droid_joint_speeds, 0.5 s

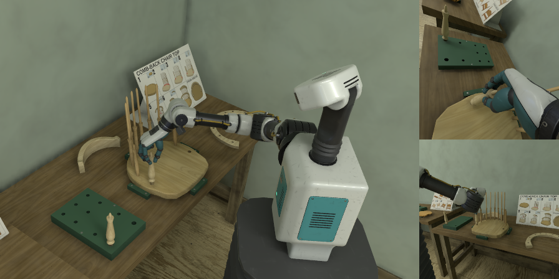R joints 4 59 99 71 -63 -12, 452 -452 157, -6 8 -100, 95 32 -3, 7, tips 15 35 124, 24 54 125, 6 59 125, -10 43 56, -22 42 51. Torso joints 348. Base. Camera 348 838 1244, -6 -80 -60, -99 -1 12

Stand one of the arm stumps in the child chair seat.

[-0.01, 0.00, 0.00, 0.00, 0.01, 0.00, 0.59, 0.000, -0.032, 0.001, 0.000, 0.039, 0.001, 0.000, 0.036, 0.000, 0.000, -0.004, 0.012, 0.000, -0.002, 0.009, 0.000, 0.000, 0.000, 0.000]
